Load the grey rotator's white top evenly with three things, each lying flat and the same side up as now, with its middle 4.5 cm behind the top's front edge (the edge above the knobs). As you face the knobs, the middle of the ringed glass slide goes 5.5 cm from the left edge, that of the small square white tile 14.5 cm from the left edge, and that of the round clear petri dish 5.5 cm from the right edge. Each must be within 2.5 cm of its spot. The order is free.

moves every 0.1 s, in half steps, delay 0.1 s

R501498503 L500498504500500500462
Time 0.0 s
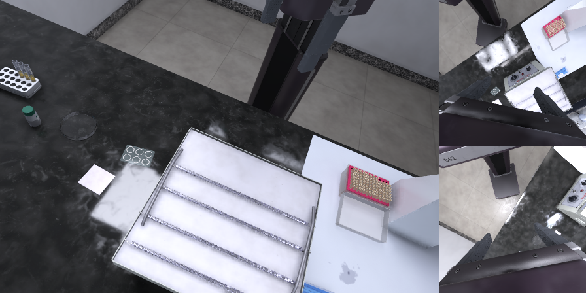C554 R486560430500600500541500409110e521488483 L540567351500600500541500409110e568482406

L487510502500502500500
L468526501500504500500
R501500503 L443544501499512502500
R500500504 L425560500499520502500
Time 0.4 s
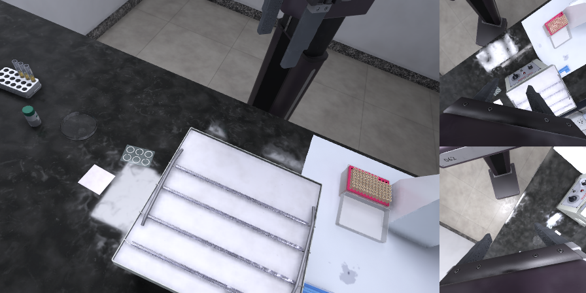C554 R486560430500600500541500409110e521488483 L534573351500600500537500407072e564484403

L414566499498524504500
L410568498500528504500
L410566501500530504500
L411566499497530505500
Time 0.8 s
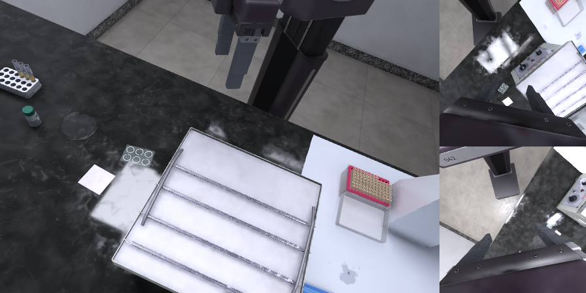C554 R486560430500600500541500409110e521488484 L515588350499600501518501402072e552493395

L411566499497530505500
L411566499499532506500
L411568499500530504500
L411568499498528504500
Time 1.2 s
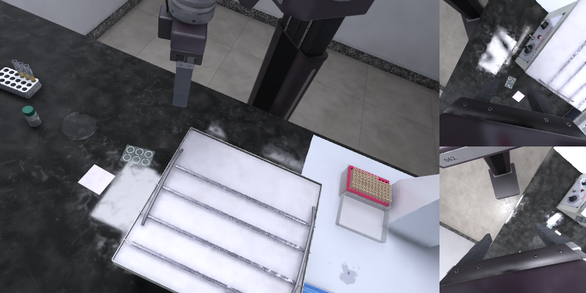C554 R486560430500600500541500409110e521488484 L496602349497600501496501400072e539506390

L416568500497524505500
L421568498499516506500
L436560499500510504500
L459548500
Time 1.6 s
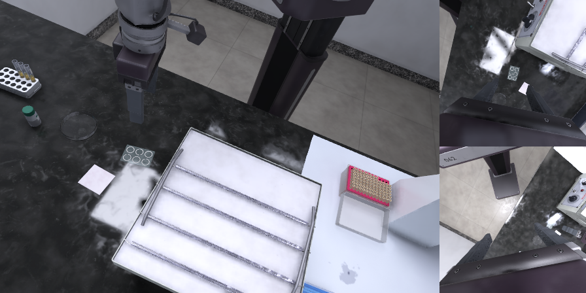C554 R486560430500600500541500409110e521488484 L480617349495600502483501401072e529525387

L479528500
R503498504 L493510501
hold
hold
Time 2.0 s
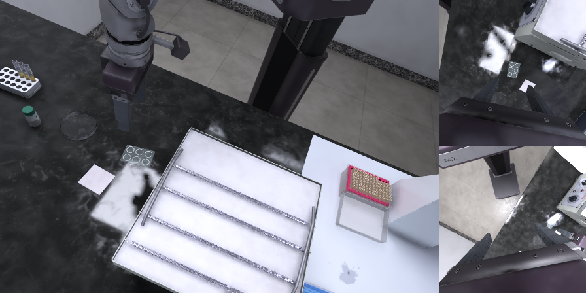C554 R486560430500600500541500409110e521488484 L477621349495600501483500401072e527530386

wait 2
L501496503
hold
L502494505
hold
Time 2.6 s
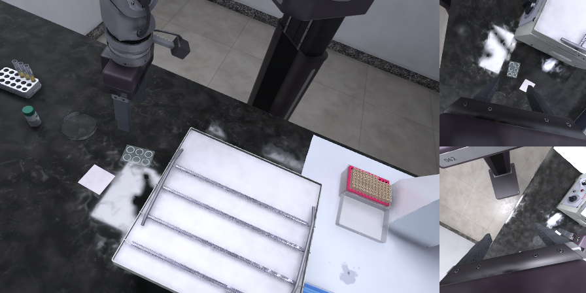C554 R486560430500600500541500409110e521488484 L477621349495600501483500401072e527530386

hold
hold
R501500503 L501500503
R501506503e498510499 L501506503e498512499
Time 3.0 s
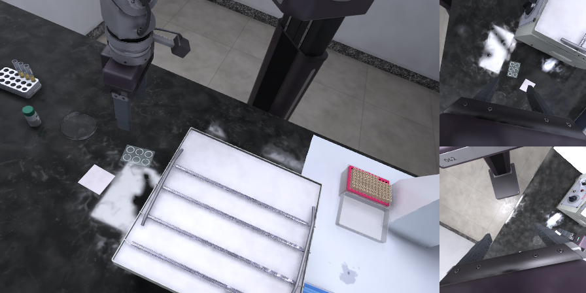C554 R486560430500600500541500409110e521488483 L477620349494600501483500401072e527530386

R501520503e498522499 L503518504e500522500
R503532504e500536500 L503532504e500536500
R503544504e500542500 L502542501e498546499
R501554503e498544499 L501552503e498552499
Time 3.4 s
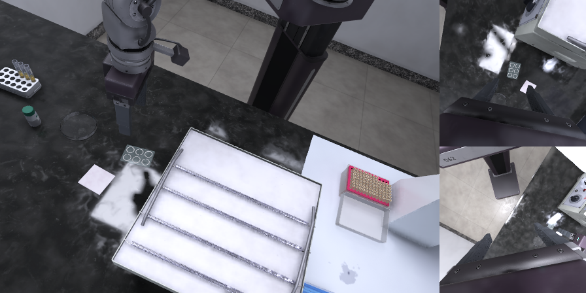C554 R486567430500600500541500409110e521494483 L477627349495600501483500401072e527536386

R500548504e498542499 L501548503e497548501
R500542504e500542500 L501542503e497544501
R503538504e500542500 L503538504e499542502
R503538504e498544499 L503538504e499544502
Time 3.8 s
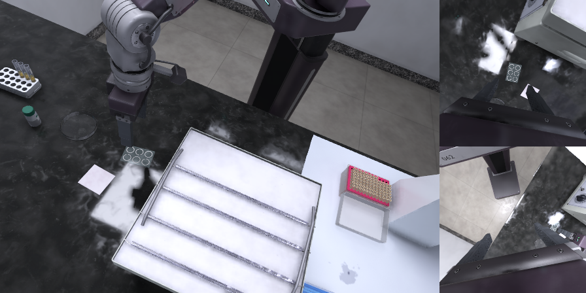C554 R486577430500600500541500409110e521503483 L477638349495600501483500401072e527546386

R503538504e498544499 L501536503e499544502
R501538503e498544499 L501536503e499544502
R501540503e498544499 L501538503e499544502
R501542503e498544499 L501542503e500546500
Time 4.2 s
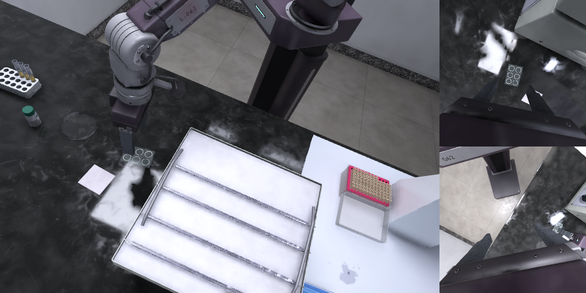C554 R486586430500600500541500409110e521513483 L477646349495600501483500401072e527555386

R501542503e498542499 L501542503e500546500
R501540503e498542499 L504538502e500542500
R503530504e500542500 L504528502e501536503
R503516504e500532500 L501516503e501526503
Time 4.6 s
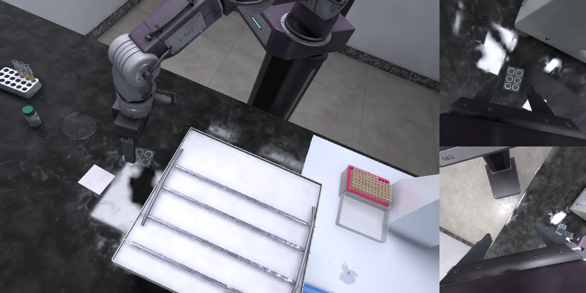C554 R486595430500600500541500409110e521521483 L477655349495600501483500401072e527563386

hold
hold
hold
hold
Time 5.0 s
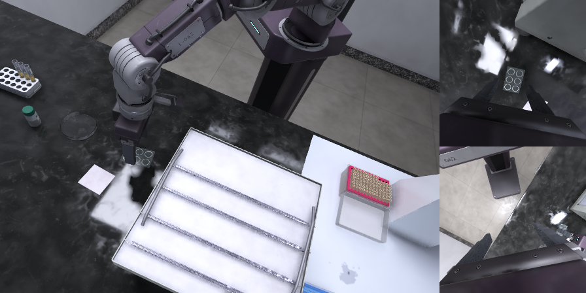C554 R486595430500600500541500409110e521523484 L477655349494600501483500401072e527565386

hold
L504516502498500499500
L506532501498498499500
L504534502
R501500503 L502526501
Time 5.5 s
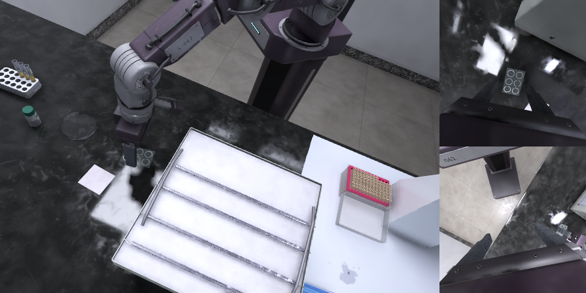C554 R486595430500600500541500409110e521523483 L478660349495600501484500401072e526568386

L501518503
L501514503
L501508503
L501504503
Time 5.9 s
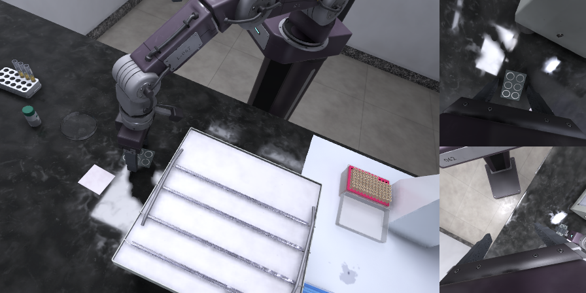C554 R486595430500600500541500409110e521523483 L478664349495600501484500401072e526570386

hold
L501504503500500500460
L501504503500500500460
L502504501500500500460
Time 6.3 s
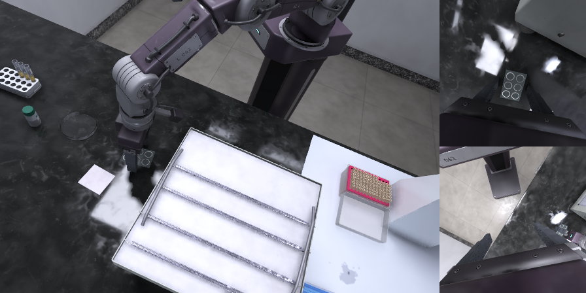C554 R486595430500600500541500409110e521523483 L478664349495600501484500401051e526570386

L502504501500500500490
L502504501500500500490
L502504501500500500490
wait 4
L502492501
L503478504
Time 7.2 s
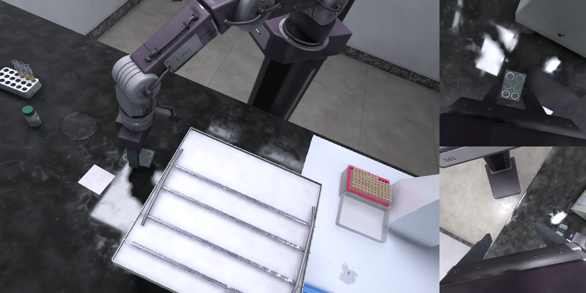C554 R486595430500600500541500409110e521523483 L478664349495600501484500401049e526570386

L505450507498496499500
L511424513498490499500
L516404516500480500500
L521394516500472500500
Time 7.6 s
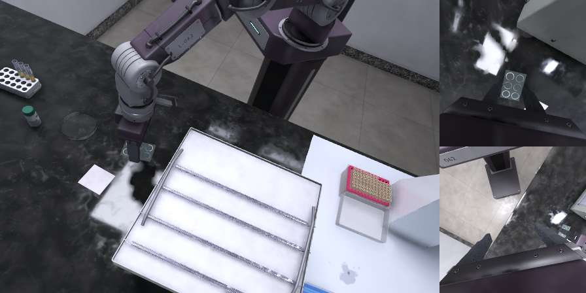C554 R486595430500600500541500409110e521523484 L479653350495600500489499401050e529557388

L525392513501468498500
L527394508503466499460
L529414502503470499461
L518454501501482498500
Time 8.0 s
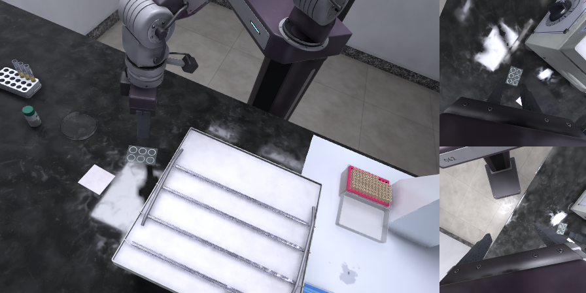C554 R486595430500600500541500409110e521523483 L484630351494600499512499401031e535543392

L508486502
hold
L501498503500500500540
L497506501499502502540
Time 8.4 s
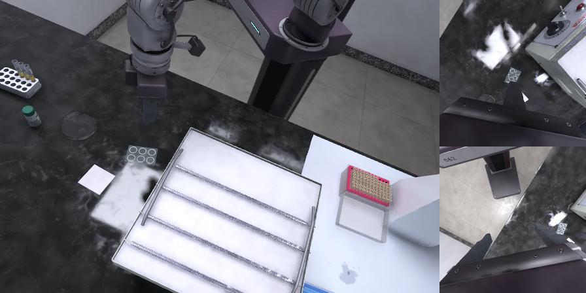C554 R486595430500600500541500409110e521523483 L485627351496600499517500402000e535543392

L489518499499506502540
L481548497500512504540
L473582495499518506539
L472596494499520506500
